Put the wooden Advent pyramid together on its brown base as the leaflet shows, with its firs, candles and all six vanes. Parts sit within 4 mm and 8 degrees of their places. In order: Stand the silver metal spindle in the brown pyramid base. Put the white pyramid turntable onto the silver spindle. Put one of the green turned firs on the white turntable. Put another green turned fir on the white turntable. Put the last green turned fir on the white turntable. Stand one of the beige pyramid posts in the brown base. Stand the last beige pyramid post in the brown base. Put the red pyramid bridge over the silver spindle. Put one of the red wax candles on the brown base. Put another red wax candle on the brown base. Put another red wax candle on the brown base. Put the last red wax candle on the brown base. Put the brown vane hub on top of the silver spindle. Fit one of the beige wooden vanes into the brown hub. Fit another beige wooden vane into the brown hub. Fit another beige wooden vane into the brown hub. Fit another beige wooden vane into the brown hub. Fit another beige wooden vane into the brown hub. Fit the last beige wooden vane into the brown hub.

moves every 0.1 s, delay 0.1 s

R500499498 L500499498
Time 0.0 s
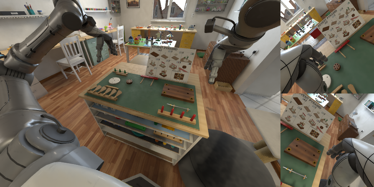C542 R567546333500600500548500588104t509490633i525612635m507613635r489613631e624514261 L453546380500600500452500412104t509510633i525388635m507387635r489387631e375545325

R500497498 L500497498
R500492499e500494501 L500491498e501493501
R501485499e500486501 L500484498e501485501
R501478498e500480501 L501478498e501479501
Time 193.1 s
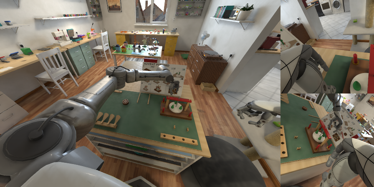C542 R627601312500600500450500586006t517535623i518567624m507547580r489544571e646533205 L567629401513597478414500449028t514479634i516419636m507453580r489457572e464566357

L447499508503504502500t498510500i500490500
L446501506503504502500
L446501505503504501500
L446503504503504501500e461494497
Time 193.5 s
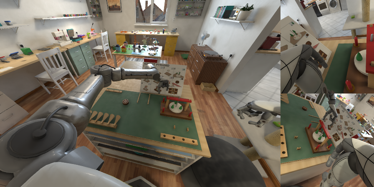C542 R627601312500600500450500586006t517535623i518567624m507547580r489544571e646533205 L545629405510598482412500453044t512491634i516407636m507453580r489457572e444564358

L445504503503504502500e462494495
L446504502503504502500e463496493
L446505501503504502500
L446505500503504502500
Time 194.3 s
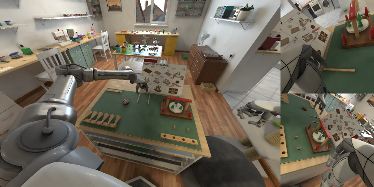C542 R628601312500600500450500586006t517535623i518567624m507547580r489544571e646533205 L499634407504600493407501463045t512491634i516407636m507453580r489457572e409560350

L448511492503504502500
L449512489503504502500
L451515486503504502500
L456517483
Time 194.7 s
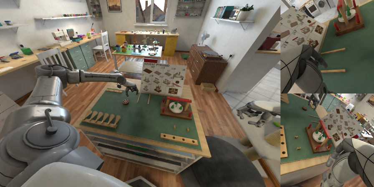C541 R628601312500600500450500586006t517535623i518567624m507547580r489544571e646533206 L477640403501600499405501469045t512491634i516407636m507453580r489457572e395557343

L463518481501501501500
L477517486
L491514494
L499509498
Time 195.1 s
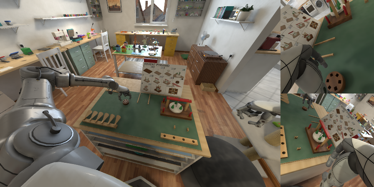C541 R628601312500600500450500586006t517535623i518567624m507547580r489544571e647534206 L464647398500600501404500471045t512491634i516407636m507453580r489457572e386556336

hold
hold
hold
hold
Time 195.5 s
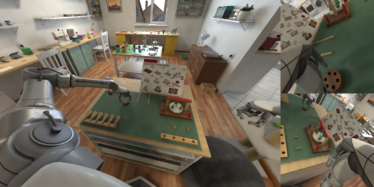C541 R628601312500600500450500586006t517535623i518567624m507547580r489544571e646533206 L464649398500600500404500471045t512491634i516407636m507453580r489457572e386557336

hold
L501499499
L502499499
hold
hold
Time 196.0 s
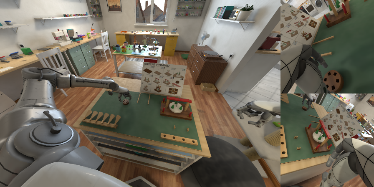C541 R628601312500600500450500586006t517535623i518567624m507547580r489544571e646533206 L464649398500600500404500471045t512491634i516407636m507453580r489457572e386557336

hold
L499505500500501500500
L499511501
L500514500
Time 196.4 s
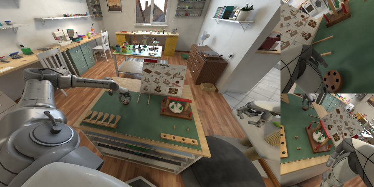C541 R628601312500600500450500586006t517535623i518567624m507547580r489544571e646533206 L464651398500600500404500471045t512491634i516407636m507453580r489457572e386558337

L500512499
L500507499
hold
hold
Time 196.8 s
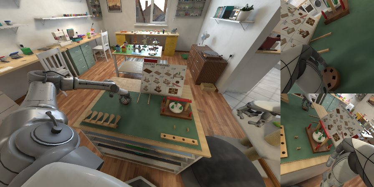C541 R628601312500600500450500586006t517535623i518567624m507547580r489544571e646533206 L464655398500600500404500471045t512491634i516407636m507453580r489457572e388561337

Lt500501500i500501500
Lt500498500i500504500
hold
Li500504500
Lt500498500i500505500
hold
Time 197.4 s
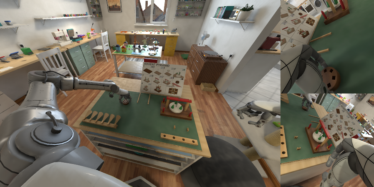C541 R628601312500600500450500586006t517535623i518567624m507547580r489544571e646533206 L464655398500600500404500471042t512490634i516411636m507453580r489457572e388561337

Li500505500
Lt500499500i500505500
Lt500499500i500505500
Lt500503500i500501500
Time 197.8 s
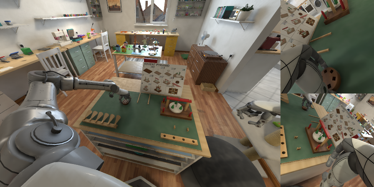C541 R628601312500600500450500586006t517535623i518567624m507547580r489544571e646533206 L464655398500600500404500471038t512489634i516417636m507453580r489457572e388561337

Lt500496499i501506499m500500499r500500499
Lt500488499i501512498m500500496r500500497
L499498499t501483498i502517496
L499493499t500484499i501516497m500500497r500500497
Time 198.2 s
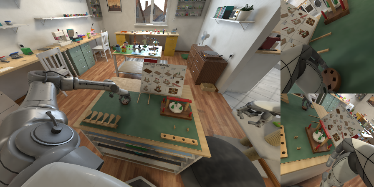C541 R628601312500600500450500586006t517535623i518567624m507547580r489544571e646533206 L464655398500600500404500471037t512489634i517419635m507453579r489456570e388561337

L500487499t501482498i502518496m500500497r500500497e500493501
L500484499t501482498m500500497r500500497e499490500
L500485499t501481498i502517497m500500497r500500497e500491501
L500491499t501482498m500500497r500499497e501496501
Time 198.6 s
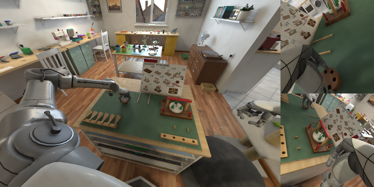C541 R628601312500600500450500586006t517535623i518567624m507547580r489544571e646533206 L464651398500600500404500471036t512488634i517420635m507452574r489456566e387558337

Lt501482498m500500497r500499497
L500498499t501482498m500500497r500499497
L500499499t501482498m500500497r500499497
L501497499t501482498m500499497
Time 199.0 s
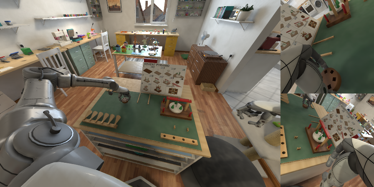C541 R628601312500600500450500586006t517535623i518567624m507547580r489544571e647534206 L464649398500600500404500471035t512488634i517420635m507452571r489455563e387557337

L504493498t501483498r500499499
L509486497500501500500t501483498r500499499
L521479494500502500500t501483498
L534473491500503500500t501482498
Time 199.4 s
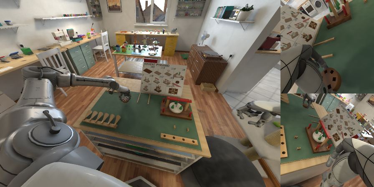C541 R628601312500600500450500586006t517535623i518567624m507547580r489544571e647533206 L466646398500600500404500472036t512488634i517420635m507451568r489454560e387555337

L543471490501505500500t501482498
L547471489500506500500t501482498
L548473488500507499500t501482498
L548474488500507499500t501482498e525500517
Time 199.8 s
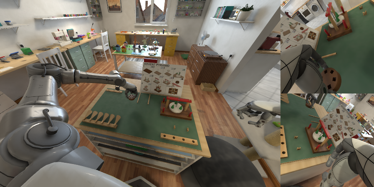C541 R628601312500600500450500586006t517535623i518567624m507547580r489544571e646533206 L483635394500600500402500478036t512488634i517420635m507451568r489454560e392554341

L549475488500507500500t501482498e528498518
L549476488500506500500t501482498
L550478488500506499500t501482498
L550478488500507499500t501482498
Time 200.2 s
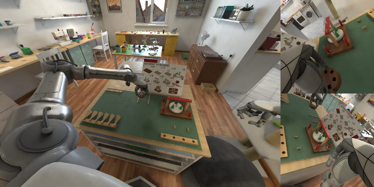C541 R628601312500600500450500586006t517535623i518567624m507547580r489544571e646533206 L504624389500600500401500488036t512488634i517420635m507451568r489454560e403553348

L550479488500507500500t501482498
L550479488501506500500t501482498
L550481488501506499500t501482498e543499514
L551482488500506499500t501482498e547496513
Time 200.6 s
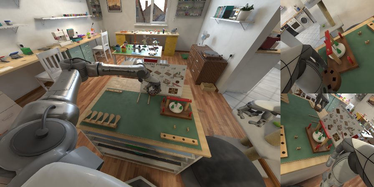C541 R628600312500600500450500586006t517535623i518567624m507547580r489544571e646533205 L525615384500600500400500498036t512488634i517420635m507451568r489454560e418554355

L551484488500507499500t501482498
L551486487501507499500t501482498
L552488487501506499500t501482498
L551492488501506500500t501482498
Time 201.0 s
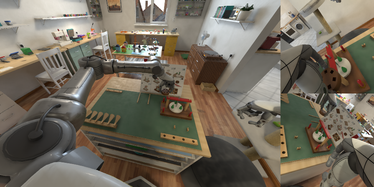C541 R627601312500600500450500586006t517535623i518567624m507547580r489544571e646533205 L548609379501600500400501508036t512488634i517420635m507451568r489454560e438553359

L550499488500505500500t501482498
L544506489500503499500t501482498
L527511493501502499500t501482498e531508497
L509512497t501482498e513506498
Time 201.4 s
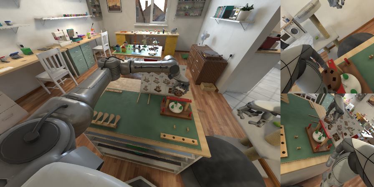C541 R627601312500600500450500586006t517535623i518567624m507547580r489544571e646533205 L569609374500600500401500515036t512488634i517420635m507451568r489454560e459555359

L499509500t501482498
L498505500t501482498
Lt501482498
Lt501482498
